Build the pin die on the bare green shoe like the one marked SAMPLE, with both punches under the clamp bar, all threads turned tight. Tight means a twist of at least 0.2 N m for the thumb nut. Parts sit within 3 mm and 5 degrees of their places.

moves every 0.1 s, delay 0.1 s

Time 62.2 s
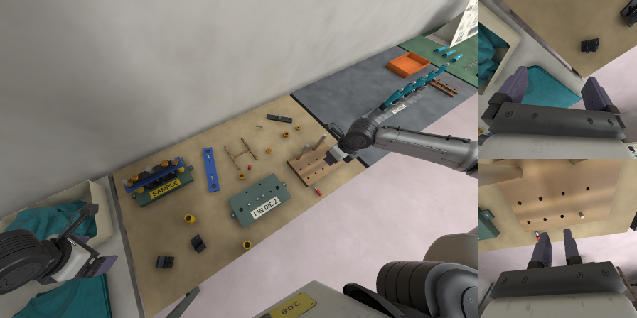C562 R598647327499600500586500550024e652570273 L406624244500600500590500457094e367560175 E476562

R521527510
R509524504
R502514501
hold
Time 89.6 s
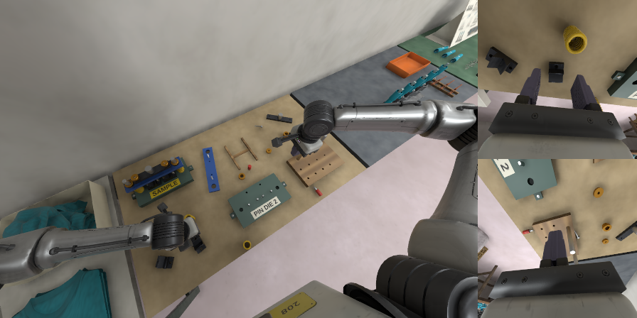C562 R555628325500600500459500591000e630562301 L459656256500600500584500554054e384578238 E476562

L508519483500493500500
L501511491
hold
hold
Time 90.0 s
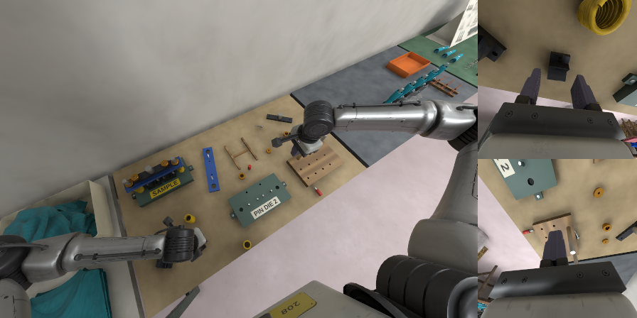C562 R554628325500600500459500591000e630562301 L463663249500600500579500561054e387589238 E476562

hold
L500508500
L500517500
L501520500
L501517500e503508501
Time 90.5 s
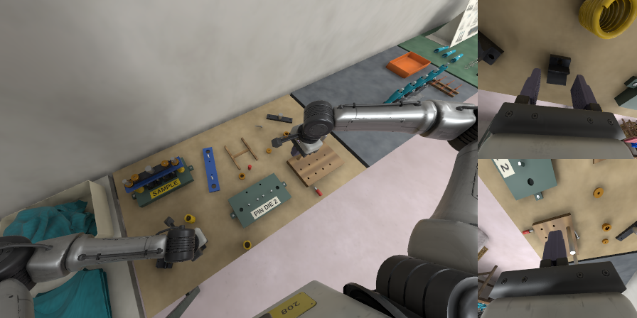C562 R554628325500600500459500591000e630562301 L463667250500600500579500561054e387591238 E476562

L500510500
hold
hold
hold
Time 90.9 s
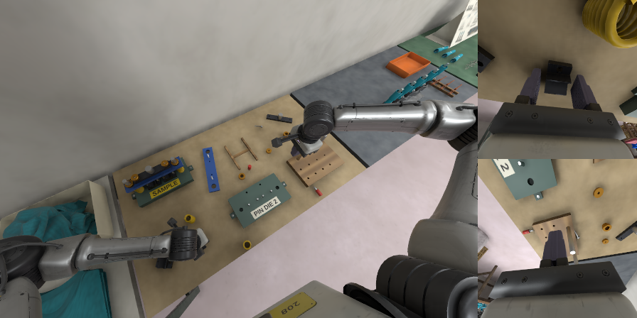C562 R554628325500600500459500591000e630562301 L463671250500600500579500561054e388594238 E476562

L500500500500500500460
L500500500500500500460
L500500500500500500460
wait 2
L500500500500500500460
L500500500500500500463
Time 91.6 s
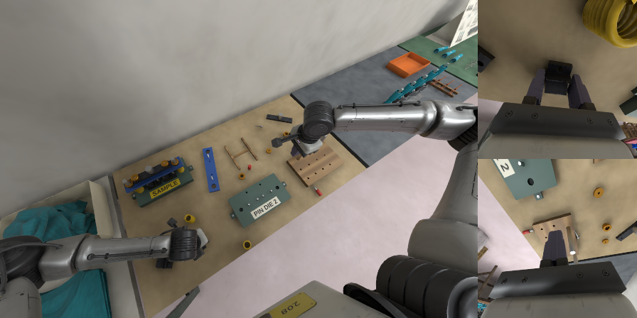C562 R554628325500600500459500591000e630562301 L463671250500600500579500561037e388594238 E476562

hold
L501493501500502500500
L504481503500507500500
L512471510500515500500
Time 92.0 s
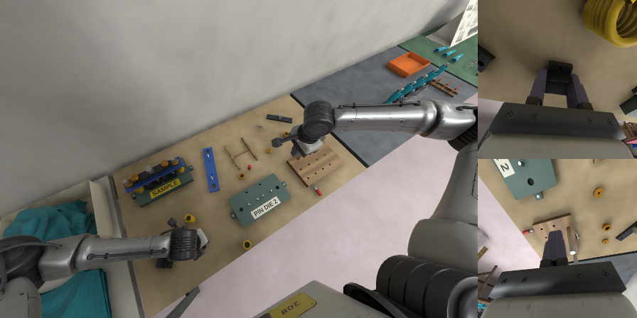C562 R554628325500600500459500591000e630562301 L463670250500600500580500560036e388593238 E476562

L524467519500524500500
L534471525500531500500e531472541
L537477527500534500500e537473541
L537483526500535500500e538478536
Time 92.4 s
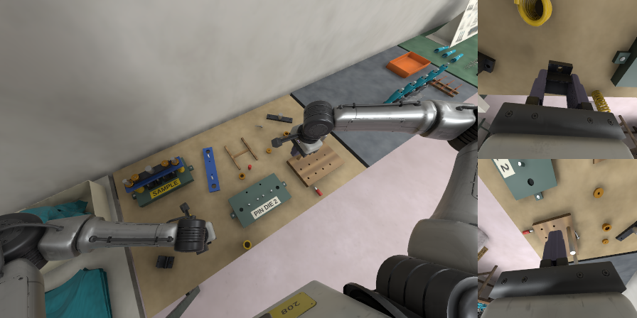C562 R554628325500600500459500591000e630562301 L472658257500600500595500531036e396583251 E476562

R500500500 L536487525500535500500e537483530
L536490526500535499500e538484526
L537492527500536499500
L537494527500536500500
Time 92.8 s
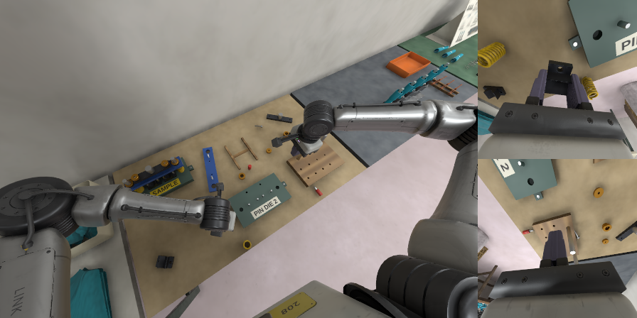C562 R555628325500600500459500591000e630562301 L489652268500600500597500477036e413574265 E476562

L538496528500535500500
L540499529501534500500
L541504529501532500500
L534511524500526499500
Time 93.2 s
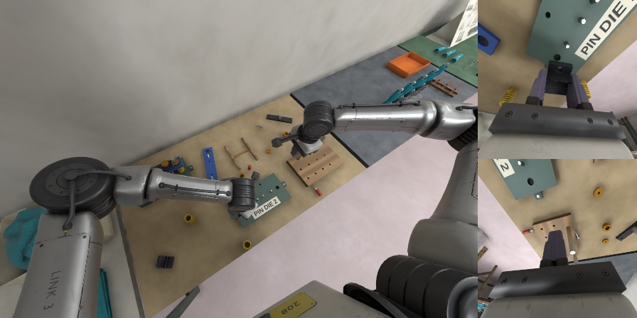C562 R555628325500600500459500591000e630562301 L506651281500600500572500431036e431572273 E476562

L520518514500516499500e524510505
L507517506501507500500e513509502
L501509502e503506500
L499502500500501500500e501502500
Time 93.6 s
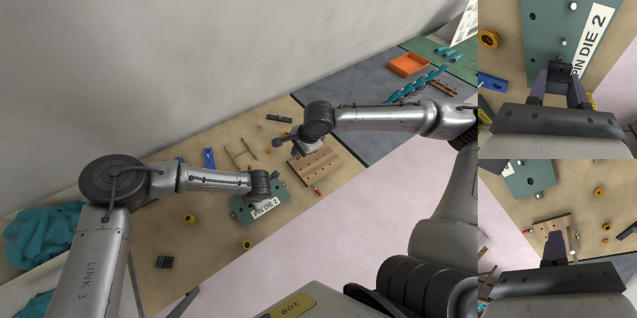C562 R555628325500600500459500591000e630562301 L516657288500600500551500414036e442576276 E476562

L499499500
hold
L500501500
L501505500
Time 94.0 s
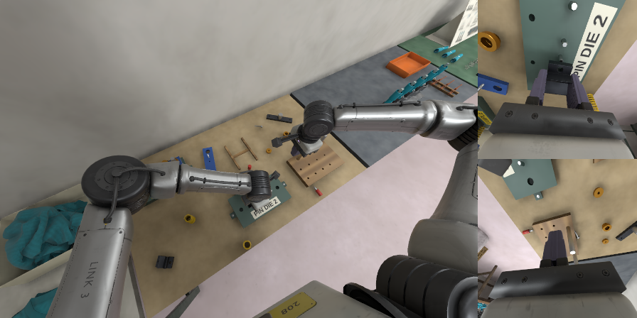C562 R555628325500600500459500591000e630562301 L516657288500600500550500414036e442577276 E476562

L501508500
L501508500
L500506500
hold
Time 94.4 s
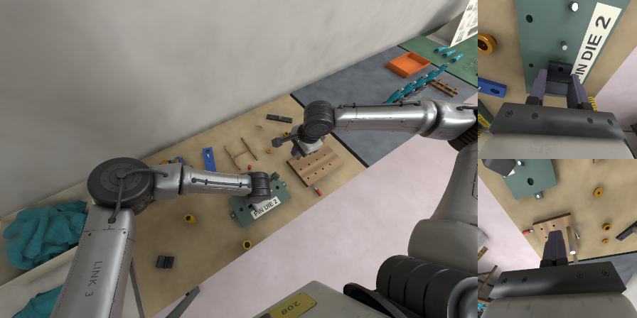C562 R555628325500600500459500591000e630562301 L516660288500600500551500414036e443579276 E476562

hold
hold
L500500500
L499497500
L499496500
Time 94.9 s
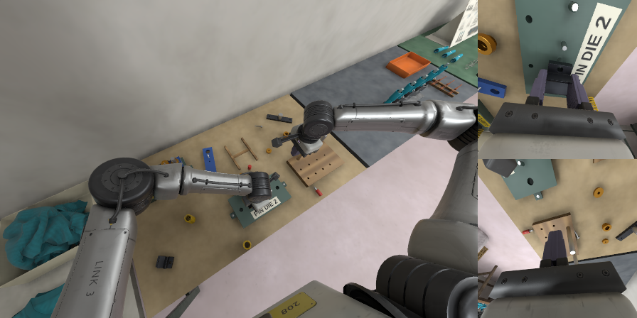C562 R555628325500600500459500591000e630562301 L516660288500600500551500414036e443579276 E476562

L499497500
hold
hold
L500503500
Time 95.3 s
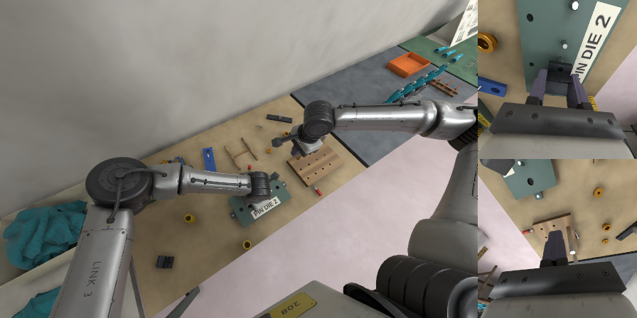C562 R555628325500600500459500591000e630562301 L516659288500600500551500414036e443578276 E476562

L500506500
hold
hold
L500500499
L500497499
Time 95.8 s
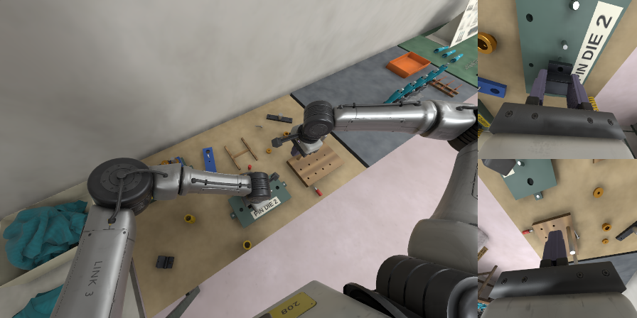C562 R555628325500600500459500591000e630562301 L516660287500600500551500414036e443579275 E476562

L501496500
L502497502
hold
L501500501
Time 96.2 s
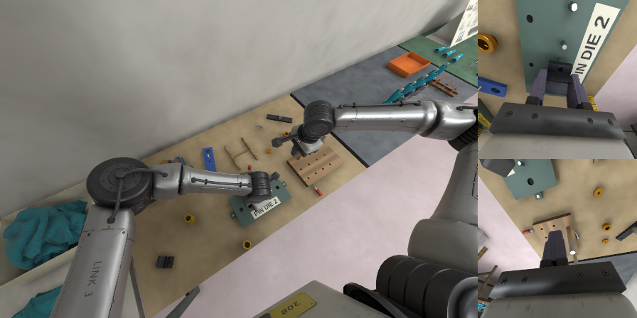C562 R555628325500600500459500591000e630562301 L516659288500600500551500414036e443578276 E476562

L500503500
L500506500
L500504500
hold
